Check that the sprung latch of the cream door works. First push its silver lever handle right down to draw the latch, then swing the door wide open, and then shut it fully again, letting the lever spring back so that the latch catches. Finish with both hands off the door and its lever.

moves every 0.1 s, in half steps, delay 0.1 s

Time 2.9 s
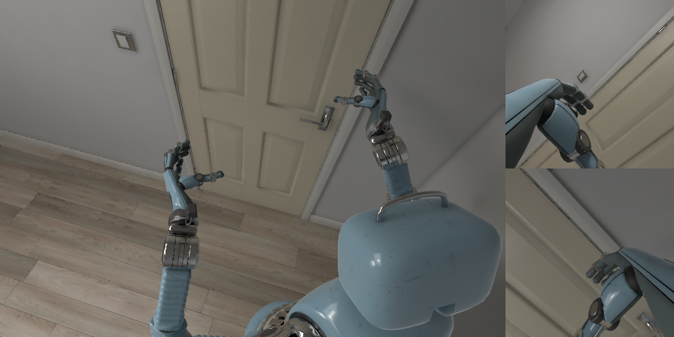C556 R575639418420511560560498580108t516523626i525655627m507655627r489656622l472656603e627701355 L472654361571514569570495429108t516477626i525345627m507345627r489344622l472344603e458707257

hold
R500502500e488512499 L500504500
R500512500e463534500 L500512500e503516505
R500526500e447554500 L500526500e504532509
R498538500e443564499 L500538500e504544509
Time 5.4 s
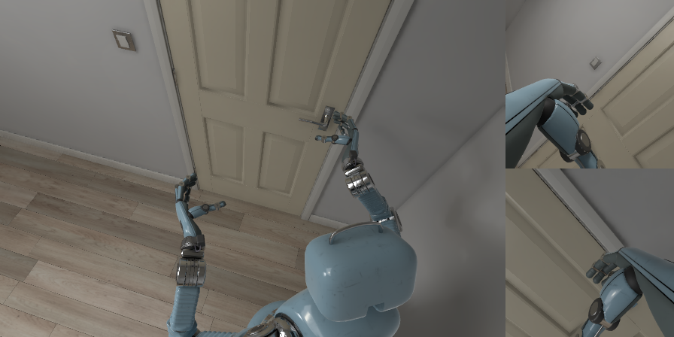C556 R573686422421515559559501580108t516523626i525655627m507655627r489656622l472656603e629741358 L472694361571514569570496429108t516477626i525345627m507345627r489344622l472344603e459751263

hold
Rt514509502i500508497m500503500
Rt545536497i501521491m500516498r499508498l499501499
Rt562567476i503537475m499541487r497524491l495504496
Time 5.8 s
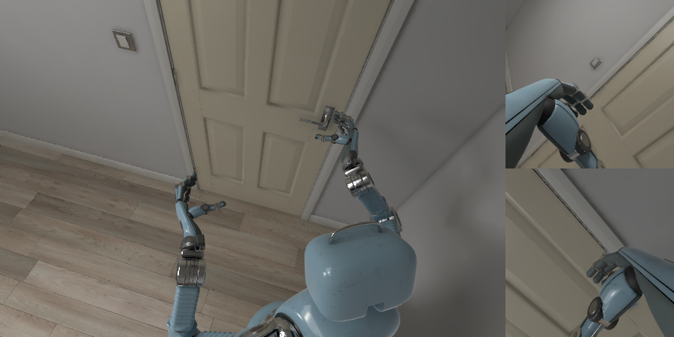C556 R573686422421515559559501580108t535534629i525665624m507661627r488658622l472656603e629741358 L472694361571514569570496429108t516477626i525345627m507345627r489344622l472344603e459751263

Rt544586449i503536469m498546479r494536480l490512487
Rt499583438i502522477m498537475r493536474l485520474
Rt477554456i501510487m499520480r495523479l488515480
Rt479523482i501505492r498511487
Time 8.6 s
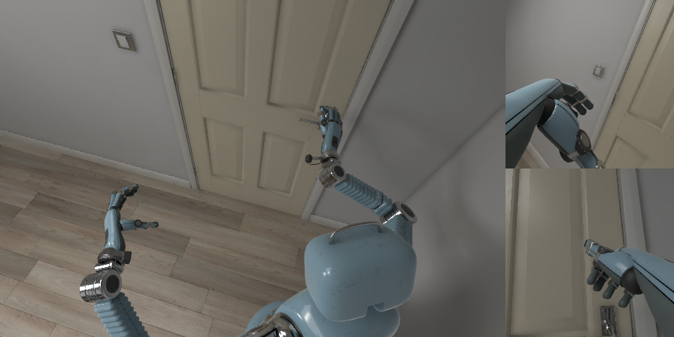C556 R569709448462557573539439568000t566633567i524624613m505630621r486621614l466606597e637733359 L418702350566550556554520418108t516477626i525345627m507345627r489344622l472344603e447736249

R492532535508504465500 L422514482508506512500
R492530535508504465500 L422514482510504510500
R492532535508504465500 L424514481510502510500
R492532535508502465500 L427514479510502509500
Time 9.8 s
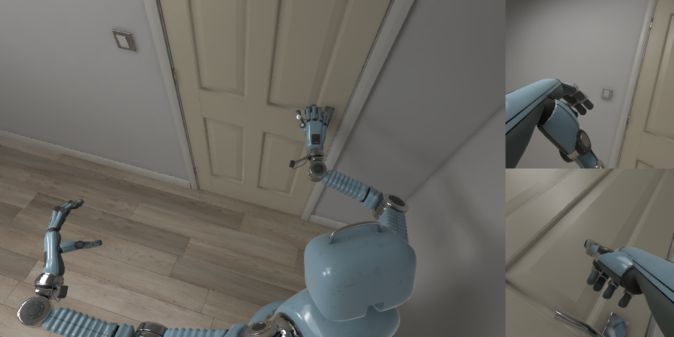C556 R567725465501557582500418557000t566633567i524624613m505630621r486621614l466606597e631731364 L384709341563546563548541422108t516477626i525345627m507345627r489344622l472344603e440724263

L500498500
hold
R502502502
R503516515
R502536529
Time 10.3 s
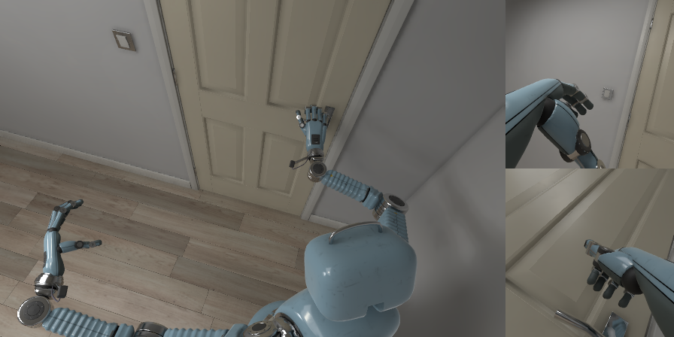C556 R567725466501557582500418557000t566633567i524624613m505630621r486621614l466606597e630731365 L384709341563546563548541422108t516477626i525345627m507345627r489344622l472344603e440724263

R500544537
R502540537
R500536535
R501532531i499482494m500480493r501481494l502485494
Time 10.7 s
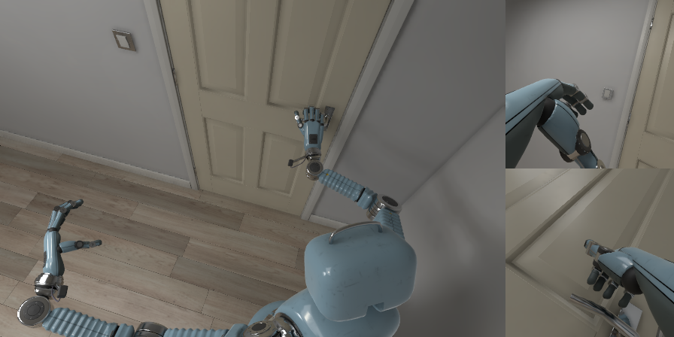C556 R567734474501557582500418557000t566633567i524624613m505630621r486621614l466606597e624734366 L384709341563546563548541422108t516477626i525345627m507345627r489344622l472344603e440724263

R502532525i499481494m500479493r501481493
R502528519i499482493m500481492r501482492l502485493
R499524512i500500501m501483490r501484490l499503502e487500505
R500518508m501485489r501485489l499507504
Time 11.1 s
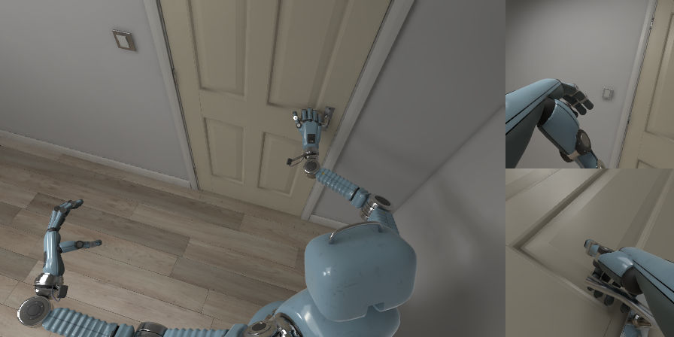C556 R567741480501558582500418558000t566633567i523604606m505607612r487600606l469589591e619735367 L384709341563546563548541422108t516477626i525345627m507345627r489344622l472344603e440724263

R501510504m500486488r500487488
Rm500489487r500490487
Rm500489486r500490487
Rm500489486r500490486
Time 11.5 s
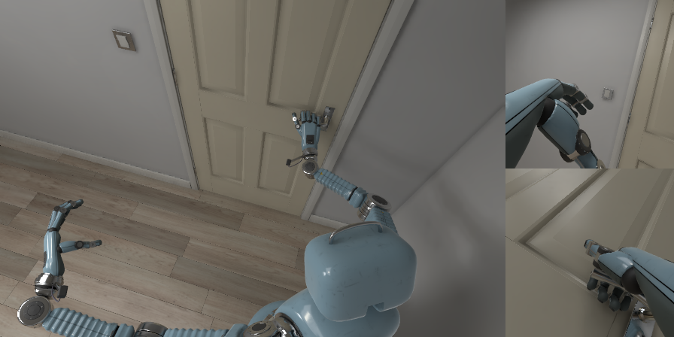C556 R567743480501557582500418557000t566633567i524609609m505589595r488583590l467598595e619735367 L384709341563546563548541422108t516477626i525345627m507345627r489344622l472344603e440724263

Rm500489486r500490486
Ri500496498m500492488r500497497l500497498
R502506502498500498500t499501500m500501500r500500501l500496498
R503514503498500491500t498501500i500495498m500501500r500501500
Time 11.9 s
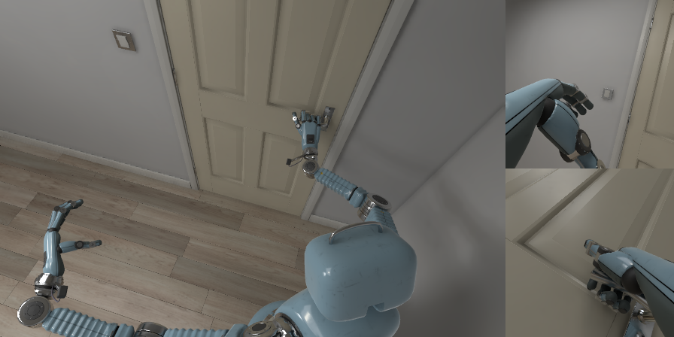C556 R567742481501558582500418558000t566633567i524607608m506576578r488574578l468596594e619735367 L384709341563546563548541422108t516477626i525345627m507345627r489344622l472344603e440724263

R505522505494500480500t496502499i500495497m500500499r500500499l501496498
R509532504490500471500t496502499i500494497m500500498l501496498
R514542503489500467500t495502499i500494496m500500498r500499498l501496498
R518544504490500465500t495502499i500494496m500500498l500496498 L502500502
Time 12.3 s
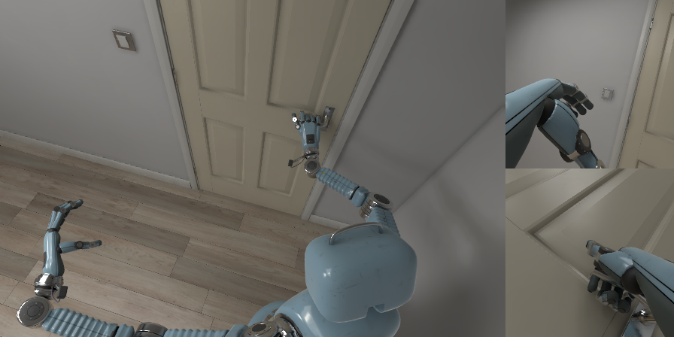C556 R569746481512561579486423562000t562635567i524600604m506578579r488575578l468591592e621733368 L384709341563546563548541422108t516477626i525345627m507345627r489344622l472344603e440724263

R520546503488500462500m500499497l500497498
R525544500488500462500t497501499i500497498m500499497r500499498
R527544498488498462500i500497498m500499497r500499498l500499499
R529542498488500462500i500497498m500499497r500499498l500499499
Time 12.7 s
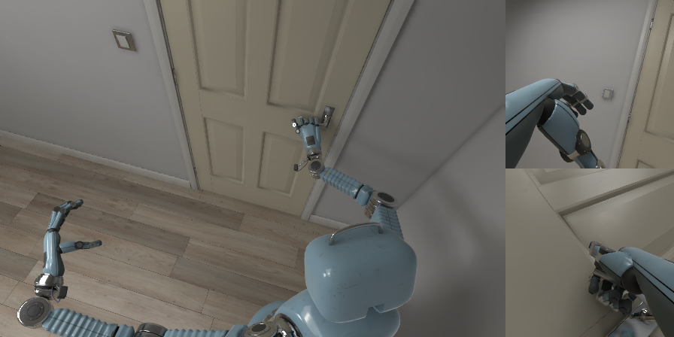C556 R574753481529561574466435568000t557637565i524595600m506578576r488575576l469587589e625730368 L384709341563546563548541423108t516477626i525345627m507345627r489344622l472344603e440724263

R531540497490500465500i500497498r500499498 L502498502
R531536497491500469500t499500499i500497498m500500497r500499498l500499499
R532534495492500473500i500497498r500499498l500499499
R530530495493500478500i500497498m500500497r500499498e516484502
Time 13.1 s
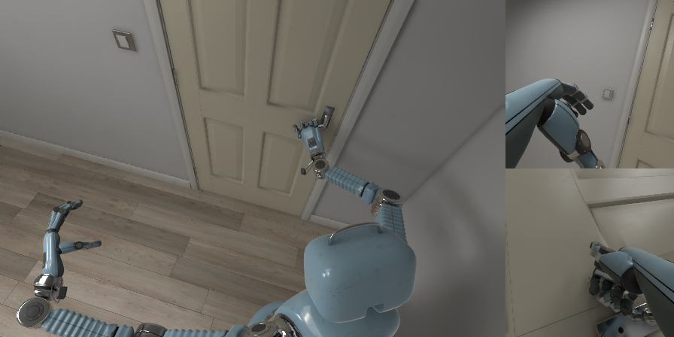C556 R580757480545557569450452572000t556637564i524591597m506578572r488575574l469586588e628726368 L383709340563546563548541423108t516477626i525345627m507345627r489344622l472344603e440724263

R523526491495500485500i500497498m500500497r500499498l500499499
R516526483497502493500i500497498r500499498l500499499
R507526471500506500500i500497498r500499498
R499526459503508503500i500498497m500500497l500499499
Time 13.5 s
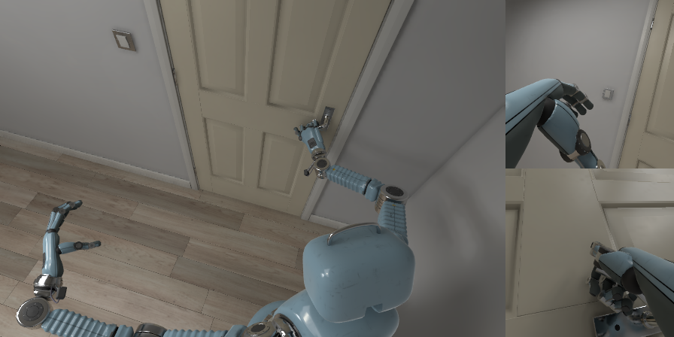C556 R580757478550556566448458575000t556637564i524587595m506579571r488574572l469585587e630723369 L383709340563546563548541422108t516477626i525345627m507345627r489344622l472344603e440724263

R487522450508508510500i499498497r500500498l500499499
R472516442510510519500
R459508437515514526500i500498497r500500498l500499499 L504498501
R447500436518514531500i500498497m500500497r500500498l500499499e462554485 L502498500
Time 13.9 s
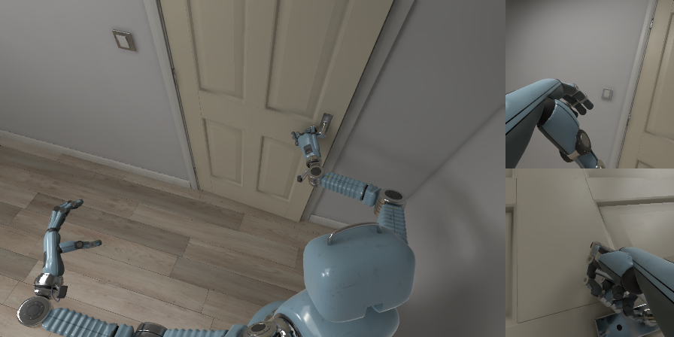C556 R574757466549559564460450577000t556637564i523585592m506578570r488575570l469584586e628731366 L384709341563546563548541422108t516477626i525345627m507345627r489344622l472344603e440724263

R439492435520514531500i500498497m500500497e451550489 L500500498
R436490438520514531500i500498497m500500497r500500498l500499499 L499500496
R437488443520514531500i500498497m500500497
R439484445520514529500m500500497r499500498l500499499 L498498498
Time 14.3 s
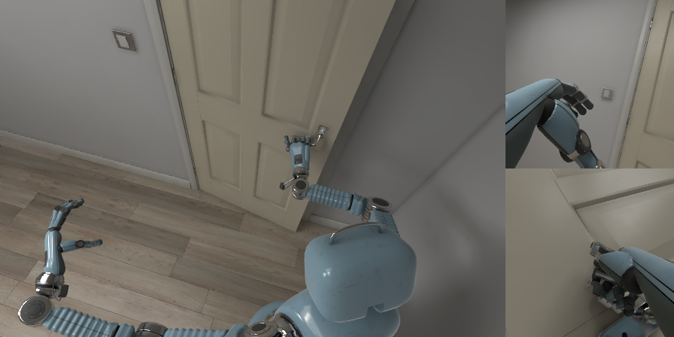C556 R561753453543562566483434573000t556637564i523583588m506577569r488575568l469583585e616741364 L384709341563546563548541422108t516477626i525345627m507345627r489344622l472344603e440724263

R442480450522514530500i500498497m500500497
R448476458522512530500m500500497r500500498l500499499e432524493
R458476466522510530500i500498497m500500497r500500498
R469476474520508527500i500498497m500500497r500500498l500499499 L502500500
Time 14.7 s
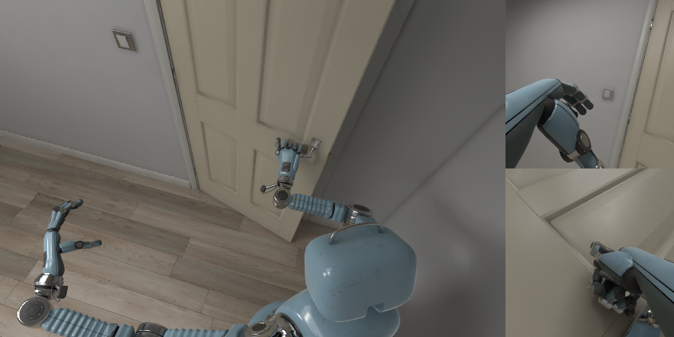C556 R547746442534561572508422562000t556637564i523580584m506576567r487575566l469582584e602746363 L383709341562546563548541423108t516477626i525345627m507345627r489344622l472344603e440724263

R481480483517506522500m500500497r500500498
R491486494515502516500i500499497m500500497r500500498
R498490498510502510500i500499497m500500497r500500498l500499499 L503500505
Rm500500497r500500498
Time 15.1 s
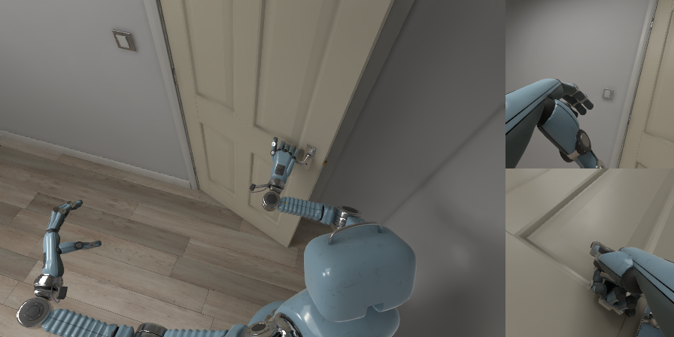C556 R543742440529557577519418554000t556637564i523579581m506574566r487575566l469582583e596748362 L384709341563546563548541422108t516477626i525345627m507345627r489344622l472344603e440724263

R500500500i501499498r500500498
Rt498501500m500500498
R500500500r500500499
R501502496t499500500i500501502m500500503r500500503l500501501
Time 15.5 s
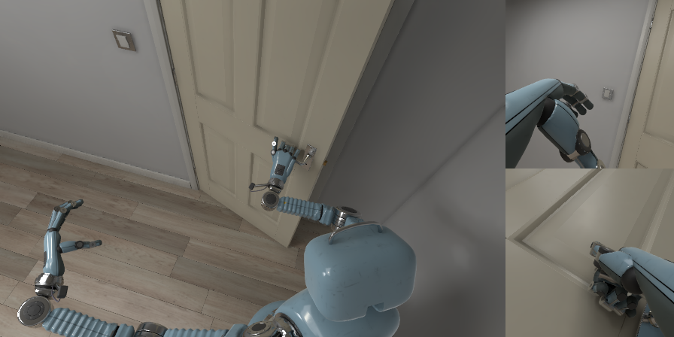C556 R544742440528557577521418553000t555638564i524578579m506573565r487574565l469581582e596748362 L384709341563546563548541422108t516477626i525345627m507345627r489344622l472344603e440724263

R498504489498498498500t505499501i499509515m500507526r501504521l499508508
R495506485t510497503i500529529m500537551r500529544l498514511
R494502482t510496503i500537529m499547547r499542541l498516510
R492498480t506497502i500528516m500542526r499536524l498518508
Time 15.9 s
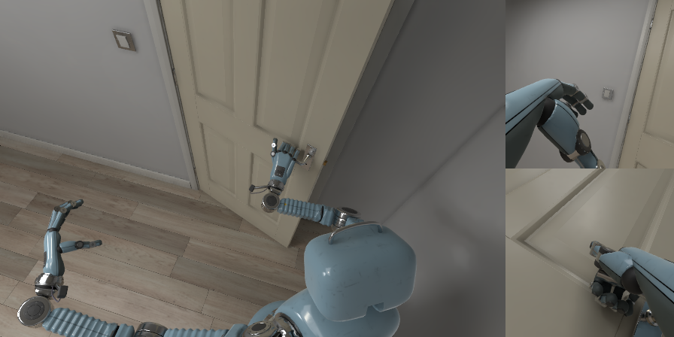C556 R543743438528557577519418554000t562636566i522595602m505590606r488587600l467591592e596749361 L384709341563546563548541422108t516477626i525345627m507345627r489344622l472344603e440724263

R496494483500502500500i501519505m500526508l499513505
R495496485i501511501m500517502r499511503l500507502
R495494485i501507501m500509501
R497490487t501500500e495508493
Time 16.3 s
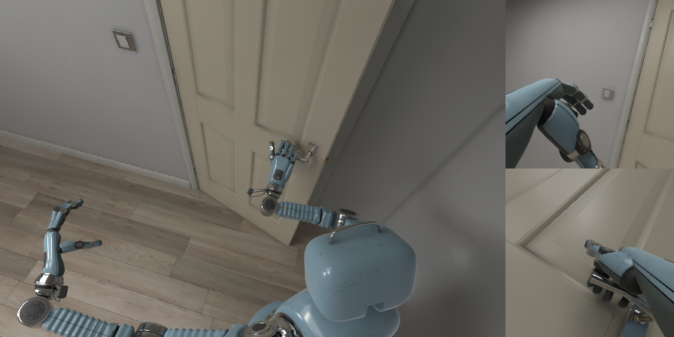C556 R541742434529558577519418554000t565634568i524622613m505628620r486618614l466606598e595750360 L384709341563546563548541422108t516477626i525345627m507345627r489344622l472344603e440724263

R495482487i500501500l500499500e494510488
R495478487e494508490 L500498498
R495478487i500500499e494508492
R495476485i500499500e491510488
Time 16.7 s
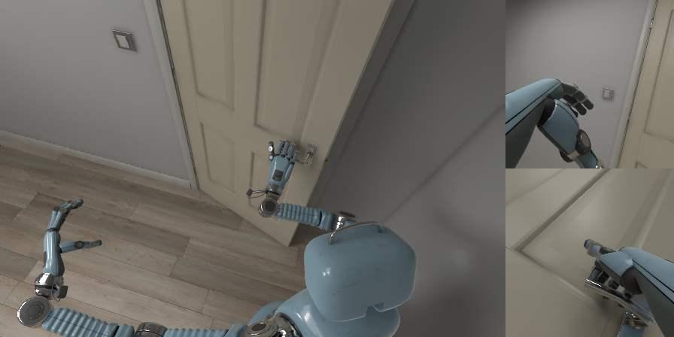C556 R540738431529558577519418554000t566634568i524624613m505630620r486621615l466606598e594751358 L384709341563546563548541422108t516477626i525345627m507345627r489344622l472344603e440724263

R493472478e486514482
R493472476500496502500e489518477
R498478483495490505500e504518481
R502482492492482508500
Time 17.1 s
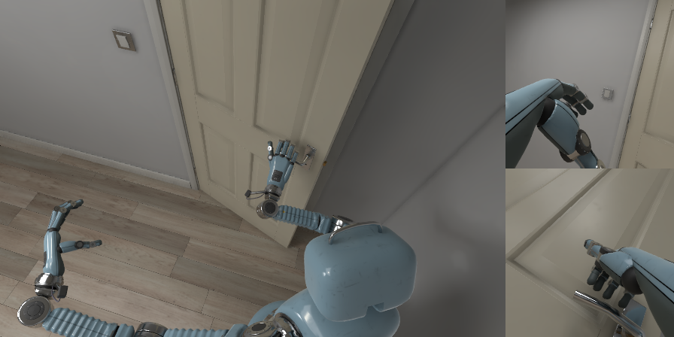C556 R538733427526559577519419556000t566634568i524623613m505630620r486621615l466606598e592755354 L384709341563546563548541422108t516477626i525345627m507345627r489344622l472344603e440724263

R506480493490476510500
R507476489487472511500 L500498498
R507476487487468511500
R507476487488468509500
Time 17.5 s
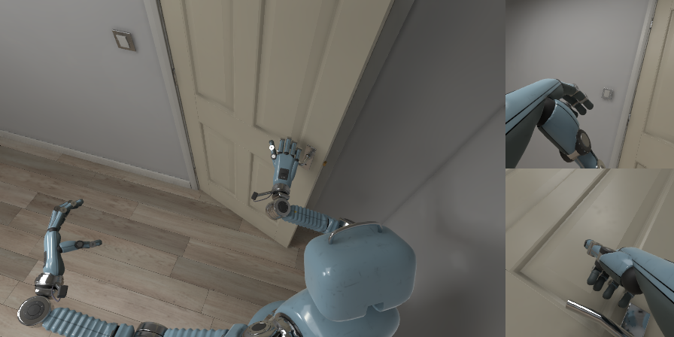C556 R538728425507567574513426566000t566634568i524623613m505630620r486621615l466606598e602755353 L384709341563546563548541422108t516477626i525345627m507345627r489344622l472344603e440724263

R507478485490468508500 L502500500
R510480482492468508500
R513482480492468508500e570484498
R514486476494466509500e577480493
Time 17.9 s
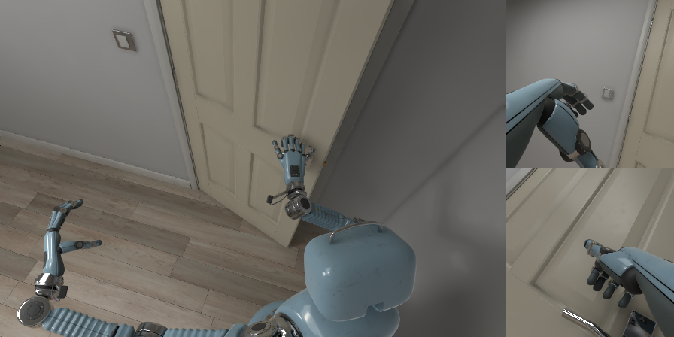C556 R539724421484573567500432573000t566634568i524623613m505630620r486621615l466606598e615753352 L384709341563546563548541422108t516477626i525345627m507345627r489344622l472344603e440724263

R516488473498466510500e584480482
R521492470499468512500e589478469
R526496465503468513500
R532502460509470516500
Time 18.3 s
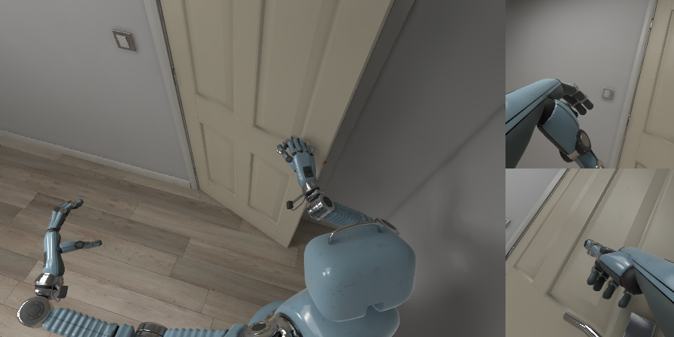C556 R542722414463572559486433573000t566634568i524623613m505630620r486621615l466606598e635748346 L384709341563546563548541422108t516477626i525345627m507345627r489344622l472344603e440724263

R541508456510472521500
R552512452511476525500
R565514449510480527500
R581516453506484528500
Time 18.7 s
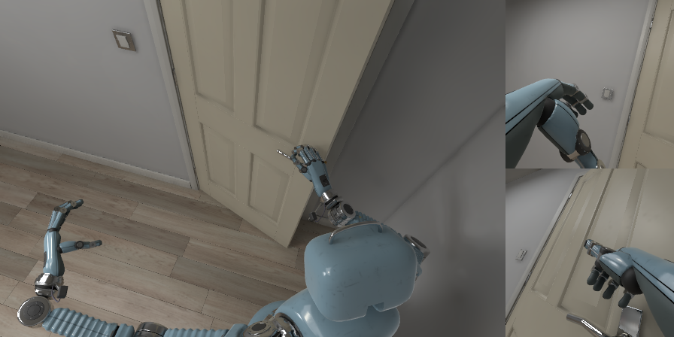C556 R551723404440559554483425564000t566634568i524623613m505630620r486621615l466606598e651749320 L384709341563546563548541422108t516477626i525345627m507345627r489344622l472344603e440724263

R592512464500486529500
R600508478492488525500
R604502493485486521500
R605496510481484520500
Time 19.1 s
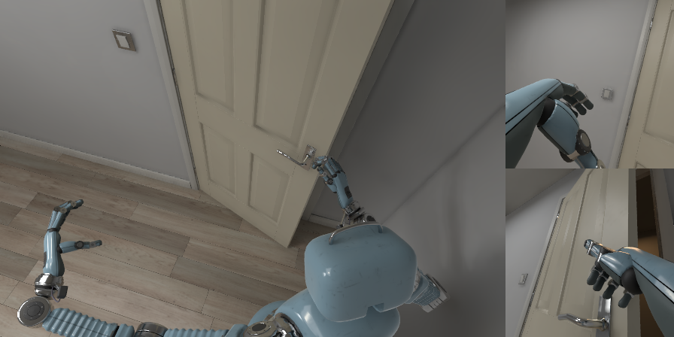C556 R571724396424548545490424564000t566634568i524623613m505630620r486621615l466606598e656747294 L384709341563546563548541422108t516477626i525345627m507345627r489344622l472344603e440724263

R600490531478482517500
R588486557479478512500e550438542
R570482580482474508500e541440581
R548482595484472507500e528444611
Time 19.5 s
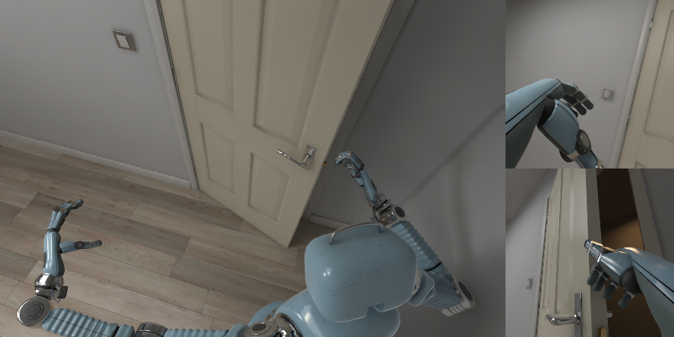C556 R592721406413544520484435574000t566634568i524623613m505630620r486621615l466606598e666733302 L384709341563546563548541422108t516477626i525345627m507345627r489344622l472344603e440724263

R526480602489470504500 L500500502
R507478602493468503500
R491478594493468503500
R474480578491468502500
